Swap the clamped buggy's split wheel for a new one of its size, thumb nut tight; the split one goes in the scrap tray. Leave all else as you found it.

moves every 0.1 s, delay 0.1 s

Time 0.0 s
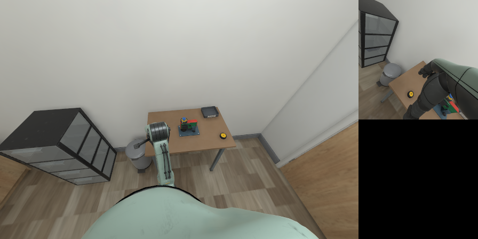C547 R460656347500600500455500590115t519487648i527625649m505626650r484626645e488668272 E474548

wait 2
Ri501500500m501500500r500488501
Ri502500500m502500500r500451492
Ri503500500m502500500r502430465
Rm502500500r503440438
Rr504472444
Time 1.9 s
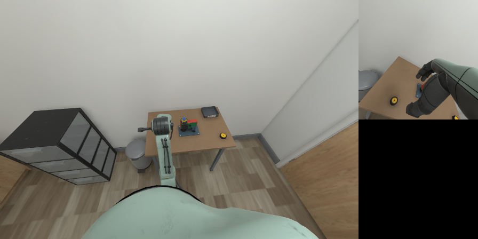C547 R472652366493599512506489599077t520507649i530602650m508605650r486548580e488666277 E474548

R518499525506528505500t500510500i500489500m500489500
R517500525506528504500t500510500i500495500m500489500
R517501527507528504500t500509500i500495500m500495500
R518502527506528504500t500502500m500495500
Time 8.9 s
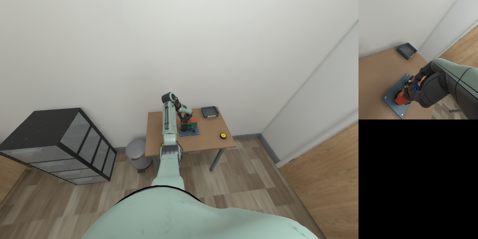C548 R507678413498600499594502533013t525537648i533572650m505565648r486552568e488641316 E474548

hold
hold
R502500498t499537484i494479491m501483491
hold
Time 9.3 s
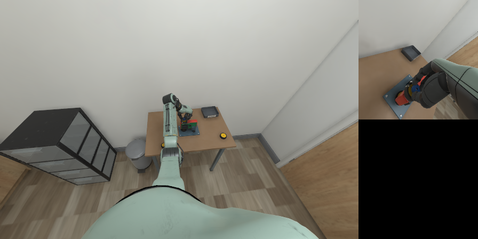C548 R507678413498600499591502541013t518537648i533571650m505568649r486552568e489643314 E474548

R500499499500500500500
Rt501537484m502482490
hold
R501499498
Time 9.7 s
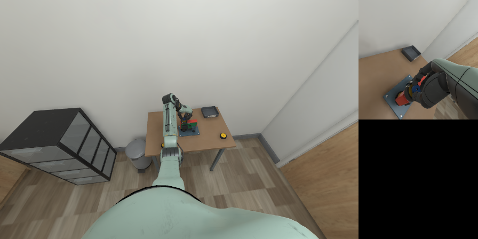C548 R507678413498600499591502542013t517537648i533570649m504568649r486552568e488643314 E474548

R501499498500498500500t500522493i496488495m503488494
R502499498499491500500t500506499i499497499m501497499
R503500498499482501500t500501500i500499500m500499500
R503500498500472501500t499501500i500499500m499499500
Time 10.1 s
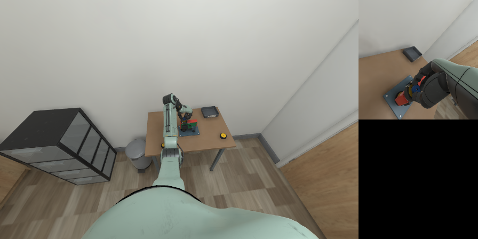C548 R507678413498600499588502547014t517536648i533570650m505569649r486552568e489644313 E474548

R502500498500465501500m499499500
R502501498500463501500t500503500i498498500r500499503
R501501499500463501500t503508499i496495499m504500500r500496511
R500501499500463501500t504513497i495491497m504497498r500497507
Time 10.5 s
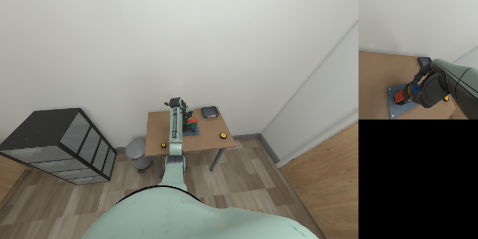C547 R508678413499600497556503583016t517535649i534573651m504568649r486552568e495650307 E474548

R500501499500463501500t503515496i496488496m503496497r500500501
R500501499500464501500t502510497i498490497m501497498r500500497
R500501499500464501500t501507498i498491497m500499499r500500497
R500501499500463501500m500498499r500501497
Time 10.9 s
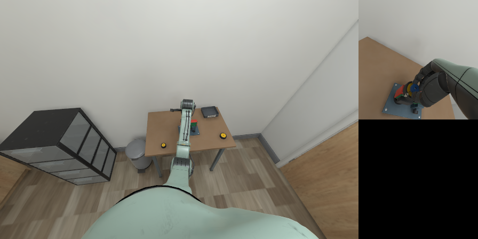C548 R508678413501600497503503600015t519538648i532575651m508568649r486550573e502651305 E474548

R499500499500463501500t501509498i498489497m500497499r500501497
R499500498499462501500t501513497i497485496m500494498r500501497
R500500498499462501500t502515496i497484495m500493497r500501497
R500500498499463501500t502513496i497486496
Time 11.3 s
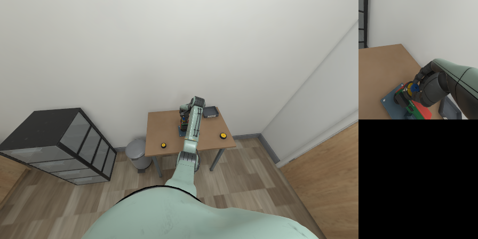C548 R508678414503600498449503586015t518538648i532576651m508569649r486550570e509645311 E474548

R500500497499466501500t502509497i498488496m500496498
R500500497499469501500t502507498i498490497m500497499r500501499
R501500497499472501500t502505499m500498499
R501500496499479501500t502507498m500497498
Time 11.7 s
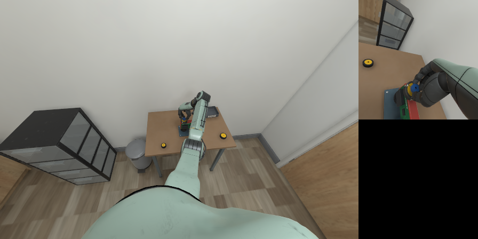C548 R508678414503600500416503554015t518538648i533576651m508569649r486551568e514632322 E474548

R501500496499486500500t502509498i498488497m500495498
R502500496499488500500t503510498i497486496
R502500496499488500500t503512497i497485495m500493497
R502500496499488500500t503510498i497488497m500495498
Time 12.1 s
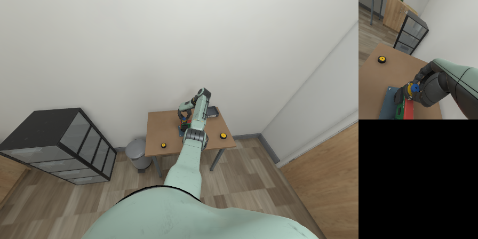C548 R507678415502600501403502525015t517539648i533576651m508569649r486552567e516622328 E474548

R502500496499488500500t503508498i498489497m500496498
R502500497498488500500t504506499i498490498m500497499
R502500496498490499500t503505499i498491497m500497499
R502500496499494499500t503503499m500498499
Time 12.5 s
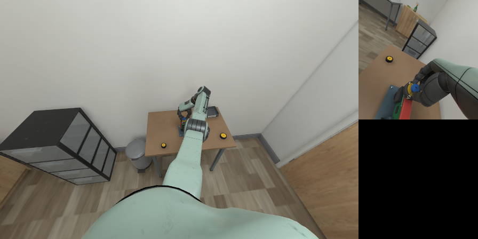C548 R507678415502600501400502510015t517539648i533576651m507569649r486552567e517609334 E474548

Rt503502499i498492497r500499502
Ri498492498m501499499r500498503
Rt503505499i498489497m500497499
R502500496499501500500t502503500i499494499m500498500r500500501
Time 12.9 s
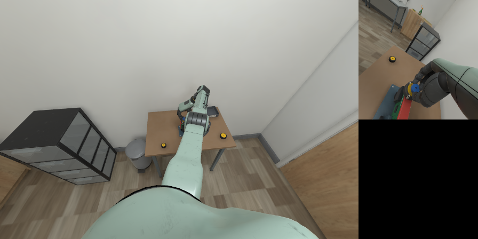C548 R507678415503600501400503502016t518538648i532576651m507570649r486551569e517605336 E474548

R501499495t499500500i500499500m500499500r500501498
R500499495499501500500t500499500i500501500
R500500496499501500500m500500499r500501498
R500500496499504500500t501499500i500501499m500500499
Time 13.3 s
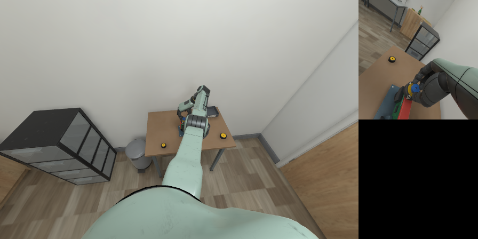C548 R507678414503600501400503504018t517537648i533577652m507572651r486551568e517608335 E474548

R500500497499510500500t501499500i500501500m500500499
R500500497499514500500t500495500i500505500m500503499
R500500497499515500500t501492500i499506499m501509499r500498505
R500500497499516500500t501494500i498504499m501510499r500497508
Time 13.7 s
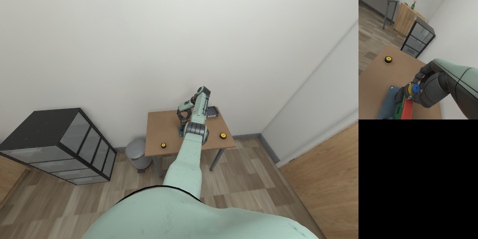C548 R507678414503600500401503517023t517535648i533579651m507575650r486552568e516618331 E474548

R499500498500516500500t502498500i498501499m501509499r500497508
R499501499500517500500m501502500r500499506
R500501500500524500500i500499500m500498501r500500504
R500501500500530500500i500499500r500500503
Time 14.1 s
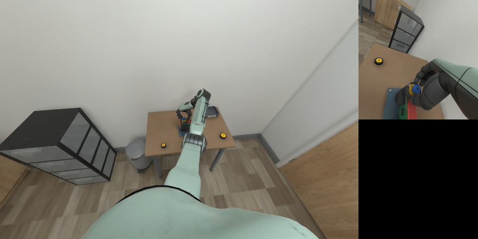C547 R507678413503600499409503541035t519530648i531583650m508585649r486548576e515629324 E474548

R499500499500533500500
R499500499500535500500
R499501500500537500500
R499501500500537500500
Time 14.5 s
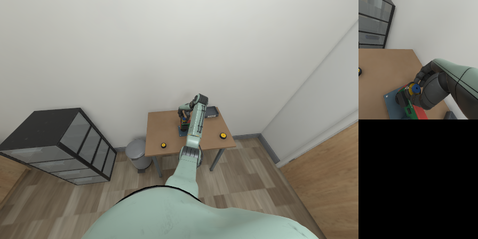C547 R507678413502600498434503575033t519530648i531582650m508582650r486548579e510643313 E474548

R499501500500537499500
R498500500500536499500
R499500500500536499500
R499501500500537499500
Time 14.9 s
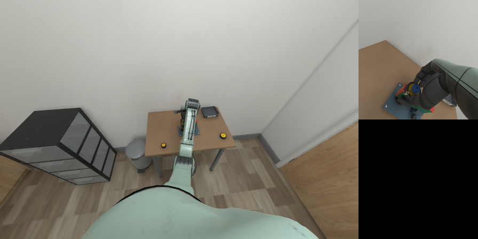C547 R507678413499600497492503600033t519530648i531582650m508582650r486548579e503650306 E474548

R499501500500537499500
R499500501499536499500
R499500501499536499500
R499500500499537499500
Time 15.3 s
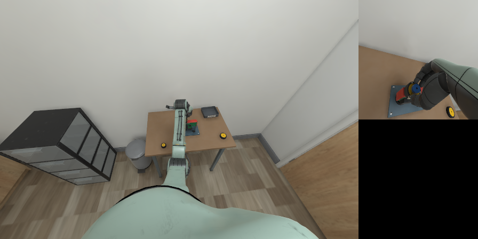C547 R507678413498600498547503588033t519530648i531582650m508582650r486548579e496651306 E474548

R499500500499538499500
R499500501499539499500
R499500501499538499500
R499500500499537499500
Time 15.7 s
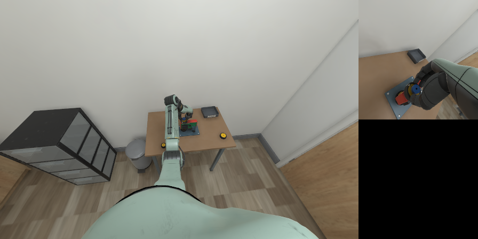C547 R507678414497600500588503548033t519530648i531582650m508582650r486548579e489645313 E474548

R499499500498535499500t500501500i500497500m500497500
R499499500498529499500t500505500i500495500m500495500
R500499500499524500500t500508500i500495500m500495500
R500500500500522500500t500509500i500495500m500495500
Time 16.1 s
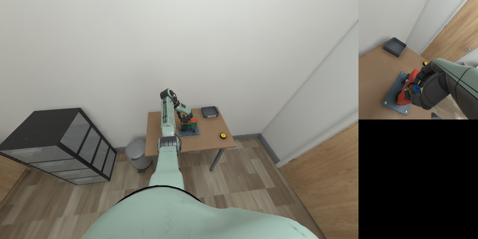C548 R506678414497600500600503498029t519531648i531579650m508579650r486548579e486631325 E474548

R500499500500521500500t500503500i500495500m500495500
R500499499499515500500i500498499m500498499
Rt502507498i499496499m500496498r500500497
Rt502511496i499496498m500496497
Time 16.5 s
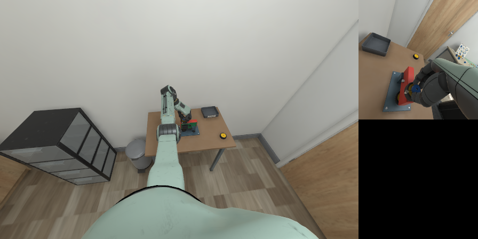C548 R506678414498600501595503469020t519536649i531575650m508575650r486548579e485618333 E474548

Rt502509498i499497499m500497499r500500496
Rt502510498i499494499m500495499r500500497
R500499500500493500500t502511498m500495499r500500497
R500499500500484500500t501510498m500496499r500500497
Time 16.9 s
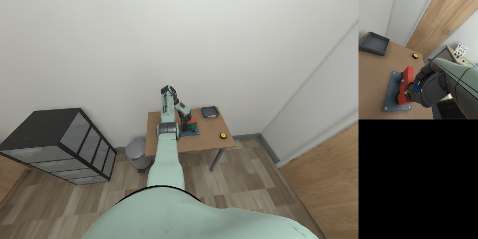C548 R506678414498600501595503468019t519537648i531575650m508574649r486548576e485618333 E474548

R500499500500479500500t501510497i499494498r500501497
R500500500500478500500m500496498r500501497
R500500500501476500500t501512497i499493498m500495498r500501497
R500500500501471500500t501514496i498492497m500494497r500501497
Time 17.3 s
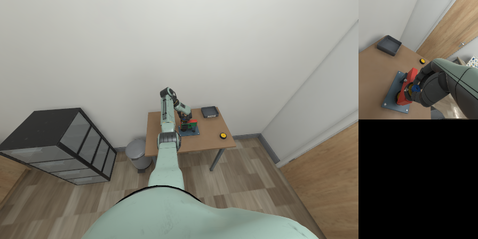C548 R506678414497600499600503496018t520537648i531575650m508574650r486549571e486630326 E474548

R500500500500466500500
R500500500500463500500m500494498r500501498
R500500499500462501500r500502499
R500500499501462501500
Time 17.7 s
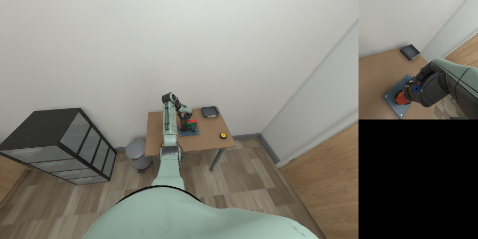C547 R506678414498600498589503545018t519537648i531575650m508574649r486550568e489643315 E474548

R500500500501463500500
R500500500500463500500
R500500499500463501500
R500500499500463501500
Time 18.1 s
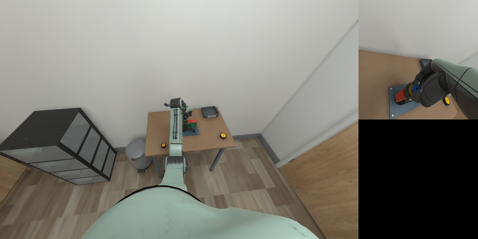C547 R506678413499600497550503587018t519538648i531575650m508574650r486552568e495651307 E474548

R500500499500463501500
R500500499500464501500
R500500499500464501500
R500500499500463501500
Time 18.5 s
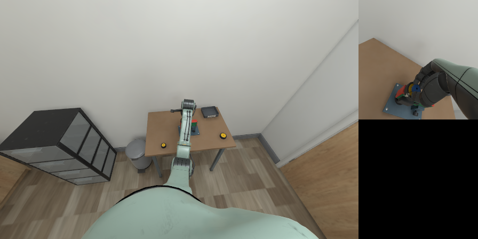C548 R507678413501600497503503600018t520538648i531575650m508574650r486552568e502651305 E474548

R500500499499462501500
R500500499499462501500
R500500499499463501500
R500499499499465501500
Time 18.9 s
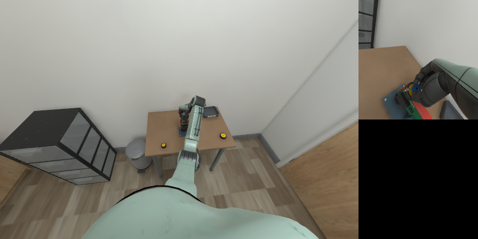C548 R507678414502600498442503582018t519538648i531575650m508574650r486552568e509644312 E474548

R500499499499467501500
R500499499499470501500
R500499498500476500500
R500499498500483500500
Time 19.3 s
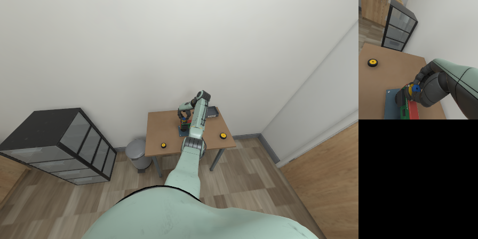C548 R507678414502600499410502543018t519538648i531575650m508574650r486552568e514630323 E474548

R500499499499486500500
R500499499499486500500
R500499499500486500500
R500499499500486500500
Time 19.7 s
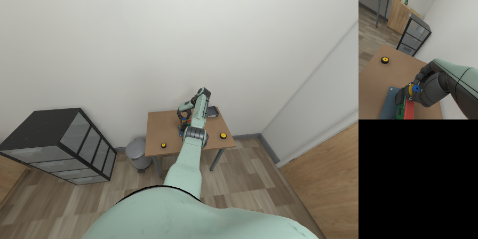C548 R507678414502600500402502520018t519538648i531575650m508574650r486552568e516620330 E474548

R500499499500488499500t501509498i499495499m500496499
Rt500502500i500499500m500499500
Rt500499500i500501500m500501500
hold
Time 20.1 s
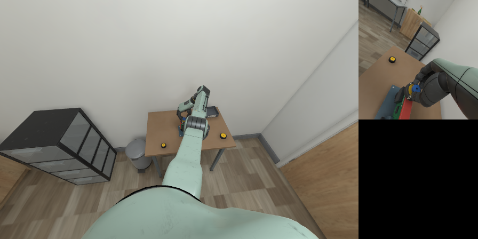C548 R507678414503600501400503504019t519537649i531575650m508574650r486552568e516610335 E474548

R501500499499503500500t500499500i500501500m500501500
R500500499499509500500i500501500m500501500
R500500499500514500500t500496500i500504500m500504500
R500500499500516500500t500495500i500506500m500507500r500498504
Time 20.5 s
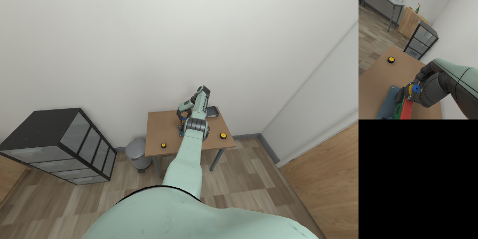C548 R507678414503600500400503510022t519536649i531577650m508576650r486552568e516613333 E474548

R500500499500516500500i500504500m500507499r500497507
R500500499500516500500t501498500m500503500r500497508
R500501500500517500500r500499507
R500501500500523500500m500499500r500499505
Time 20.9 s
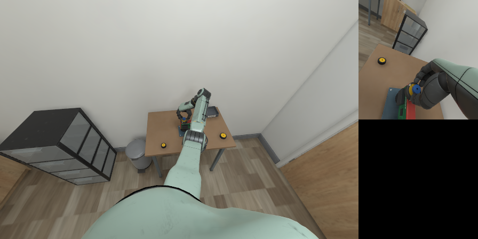C547 R507678413502600499406503533033t519531649i531582650m508583650r486549574e515626326 E474548

R500501500500529500500
R499500499500532500500r500500502
R499500499500534499500
R499501499500536499500
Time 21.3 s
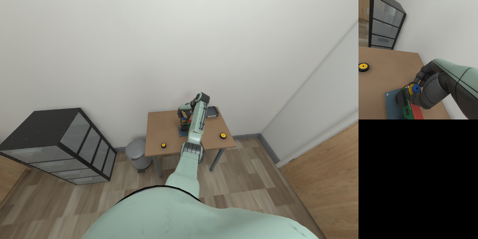C547 R507678413502600498423503564032t520531649i531582650m508582650r486548579e512639316 E474548

R499501500500537500500
R500500500500537500500
R499500500500536499500
R499500501500536499500
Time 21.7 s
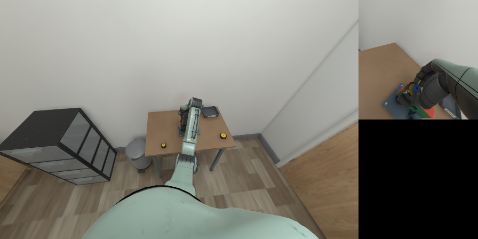C547 R507678413500600497476503597032t520531649i531582650m508582650r486549580e505649307 E474548

R499501501500536499500
R499501500499536499500
R499500500499536499500
R499500501499537498500
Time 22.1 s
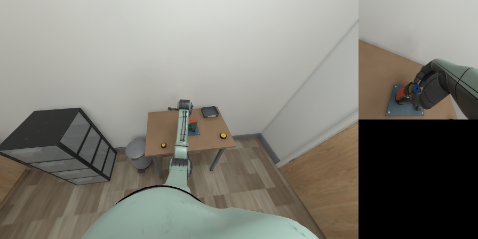C547 R507678413498600498530503595032t520531649i531582650m508582650r486549580e498652305 E474548

R499500500499538498500
R499500500499538499500
R499500501499539499500
R499500501499539499500
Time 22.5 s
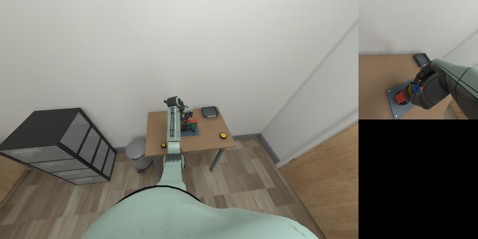C547 R507678413497600499578503563032t520531649i531582650m508582650r486549580e491647310 E474548

R499499500499538499500
R499499500499535499500t500502500i500497500m500498500
R499499500499530499500t500505500i500494500m500494500
R500499500499525500500m500491500
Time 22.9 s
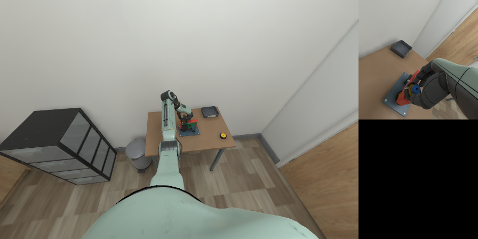C548 R506678414497600501599503510031t520531649i531582650m508582650r486549580e486635322 E474548

R500500500499523500500t500504500i500494500m500495500
R500500500499520500500t500504500i500495500m500495500
R500499500499512500500t500501500i499499500m500499500
Rt501507498i499497498m500497498r500500498
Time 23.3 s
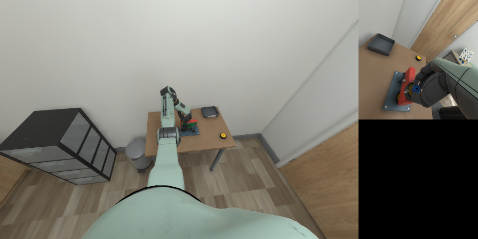C547 R506678414497600501597503475021t519536649i531576651m508575650r486549580e485621331 E474548

Rt502513496i498494497m500495497r500500496
Rt502515496i499493498m500494497
Rt502514496i499492498m500493498r500500496
Rr500500497
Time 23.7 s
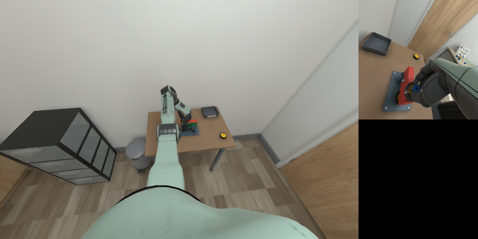C548 R506678414497600500596503471019t519537648i531576650m508574649r486549576e485619332 E474548

R500498499t502513497m500494498r500500497
Rt501509498i499494499m500496499r500501497
Rm500496498r500501497
Rr500501497
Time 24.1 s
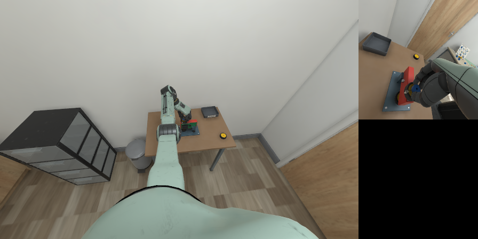C548 R506678413497600500596503472018t520537649i531575650m508573650r486549573e485619332 E474548

Rr500501497
Rt501511497i498494498m500495498r500501497
R500499500500492500500t502512497i498493498r500501498
R500499500500482500500r500501499
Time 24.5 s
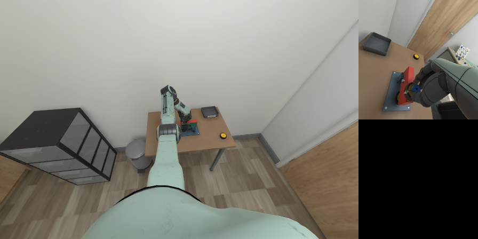C548 R506678414497600500596503472019t520537649i531575650m508574650r486551569e485619332 E474548

R500498499501478500500t501510497i499494498m500496498
R500499499501477500500t501512497i499493498m500495498
R500499500500472500500t500513496i499492497
R500499500500466500500t500514496m499494498
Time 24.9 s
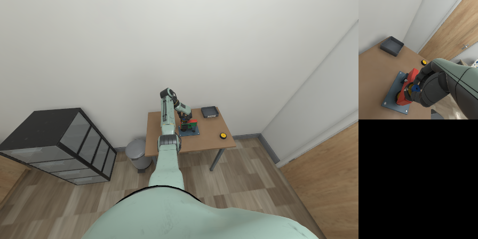C548 R506678413497600500600503502018t521537649i531575650m508573649r486551568e486632324 E474548

R500499500501463500500
R500499499501462500500
R500499499500461501500
R500499499500462501500
